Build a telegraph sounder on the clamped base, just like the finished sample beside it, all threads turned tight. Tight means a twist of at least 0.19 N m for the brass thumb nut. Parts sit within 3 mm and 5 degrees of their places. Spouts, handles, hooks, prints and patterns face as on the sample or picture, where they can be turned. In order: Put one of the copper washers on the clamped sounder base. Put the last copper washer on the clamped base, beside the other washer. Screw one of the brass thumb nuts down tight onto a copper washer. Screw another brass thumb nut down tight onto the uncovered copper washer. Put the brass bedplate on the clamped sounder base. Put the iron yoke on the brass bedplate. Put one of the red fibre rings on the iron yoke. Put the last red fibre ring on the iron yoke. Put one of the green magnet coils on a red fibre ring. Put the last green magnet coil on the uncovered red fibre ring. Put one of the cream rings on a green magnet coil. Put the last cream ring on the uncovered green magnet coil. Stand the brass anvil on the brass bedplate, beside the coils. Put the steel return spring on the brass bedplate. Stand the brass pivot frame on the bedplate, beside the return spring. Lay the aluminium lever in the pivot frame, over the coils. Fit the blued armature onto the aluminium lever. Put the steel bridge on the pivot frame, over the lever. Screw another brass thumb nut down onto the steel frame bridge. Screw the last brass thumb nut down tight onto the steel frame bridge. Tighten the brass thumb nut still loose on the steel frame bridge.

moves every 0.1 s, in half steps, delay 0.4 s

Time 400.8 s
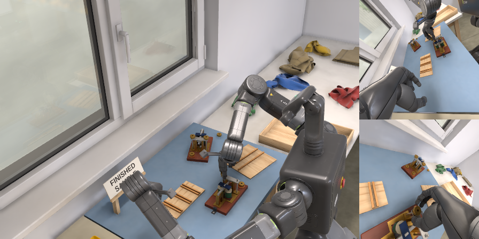C533 R535768559500600500490500599031t515524625i523570625m506570625r490540565l478539559e568692600 L471745488500600501475501403017t515476624i515431626m507457574r490460566l479460559e511740427

R504500502500384500500
R503500501500386500500
R503500501500388500500e571544593
R503500501498390501500
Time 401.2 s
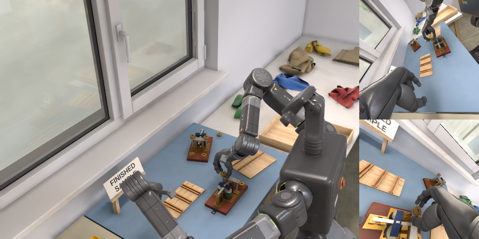C533 R535768559500600500423501564031t516524625i523570625m506570625r490540566l478539559e576692614 L471745488500600501475501403017t515476624i515431626m507457574r490460566l479460559e511740427

R504500502498402501500t499500499e561536559
R501498502498412501500
R500498500498416501500t500499500
R500498500497420499500t500500501
